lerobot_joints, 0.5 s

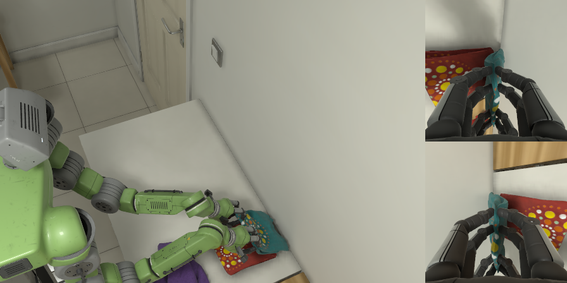R joints 2 -2 25 94 153 89 -30, 634 -224 161, 67 -5 -74, -74 -4 -67, 1, tips 18 -9 148, 18 9 145, -18 10 145, -18 -9 148. L joints -38 17 22 71 131 88 13, 634 -108 160, 67 -4 -74, 74 4 67, 1, tips 19 4 147, 18 -13 146, -18 -11 145, -18 8 147. Torso joints 742. Base. Camera 142 -772 1658, 29 53 -79, 90 -43 5
{"right_j1.pos": 2.1, "right_j2.pos": -1.6, "right_j3.pos": 25.0, "right_j4.pos": 93.9, "right_j5.pos": 152.5, "right_j6.pos": 88.9, "right_j7.pos": -29.7, "right_grip.pos": 1, "right_thumb_x.pos": 17.9, "right_thumb_y.pos": -8.8, "right_thumb_z.pos": 147.8, "right_index_x.pos": 18.4, "right_index_y.pos": 8.6, "right_index_z.pos": 145.0, "right_middle_x.pos": -18.4, "right_middle_y.pos": 9.9, "right_middle_z.pos": 145.3, "right_ring_x.pos": -18.4, "right_ring_y.pos": -9.1, "right_ring_z.pos": 147.8, "left_j1.pos": -37.5, "left_j2.pos": 17.1, "left_j3.pos": 21.7, "left_j4.pos": 70.8, "left_j5.pos": 131.3, "left_j6.pos": 87.6, "left_j7.pos": 12.6, "left_grip.pos": 1, "left_thumb_x.pos": 18.9, "left_thumb_y.pos": 4.1, "left_thumb_z.pos": 146.5, "left_index_x.pos": 18.4, "left_index_y.pos": -12.6, "left_index_z.pos": 145.6, "left_middle_x.pos": -18.4, "left_middle_y.pos": -10.5, "left_middle_z.pos": 144.9, "left_ring_x.pos": -18.4, "left_ring_y.pos": 7.9, "left_ring_z.pos": 146.7, "t1.pos": 741.7, "forward.pos": 0.0, "left.pos": 0.0, "turn_left.pos": 0.0}

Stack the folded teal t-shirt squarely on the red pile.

{"right_j1.pos": 2.0, "right_j2.pos": -7.0, "right_j3.pos": 23.7, "right_j4.pos": 97.6, "right_j5.pos": 153.5, "right_j6.pos": 85.1, "right_j7.pos": -28.4, "right_grip.pos": 0, "right_thumb_x.pos": 18.7, "right_thumb_y.pos": 23.3, "right_thumb_z.pos": 127.2, "right_index_x.pos": 18.4, "right_index_y.pos": -30.7, "right_index_z.pos": 117.8, "right_middle_x.pos": -18.4, "right_middle_y.pos": -29.7, "right_middle_z.pos": 118.2, "right_ring_x.pos": -18.4, "right_ring_y.pos": 33.9, "right_ring_z.pos": 116.2, "left_j1.pos": -39.4, "left_j2.pos": 12.1, "left_j3.pos": 21.5, "left_j4.pos": 74.4, "left_j5.pos": 130.8, "left_j6.pos": 86.3, "left_j7.pos": 15.7, "left_grip.pos": 0, "left_thumb_x.pos": 18.8, "left_thumb_y.pos": -24.9, "left_thumb_z.pos": 126.4, "left_index_x.pos": 18.4, "left_index_y.pos": 27.3, "left_index_z.pos": 119.8, "left_middle_x.pos": -18.4, "left_middle_y.pos": 27.6, "left_middle_z.pos": 119.5, "left_ring_x.pos": -18.4, "left_ring_y.pos": -31.2, "left_ring_z.pos": 117.8, "t1.pos": 741.7, "forward.pos": 0.0, "left.pos": 0.0, "turn_left.pos": 0.0}
